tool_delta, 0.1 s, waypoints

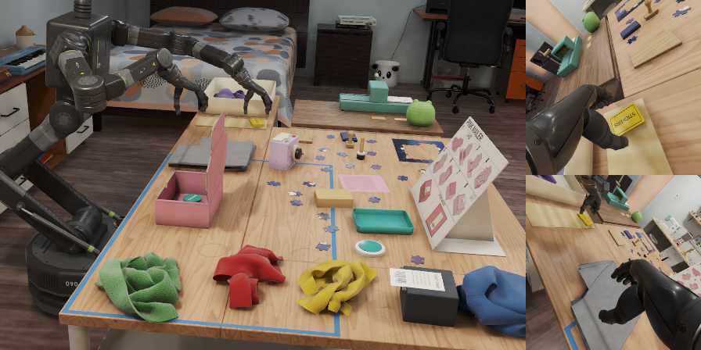R -237 614 2186, 6 100 3, 88 -7 48, 69, tips 15 4 124, 21 89 126, 4 89 125, -13 89 121, -28 91 109. L 4 720 2571, 0 100 0, -99 0 -15, 77, tips 15 -1 125, 21 -93 126, 4 -93 126, -13 -94 122, -28 -94 107. Base. Camera 1523, 2 37 93, 100 -4 0

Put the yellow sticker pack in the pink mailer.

R501501500500501499501t500500500i500500500m500500500r500500500l500500500 L500500515500500500492t501489500i500505500m500503499r500503500l500502501 B500500500
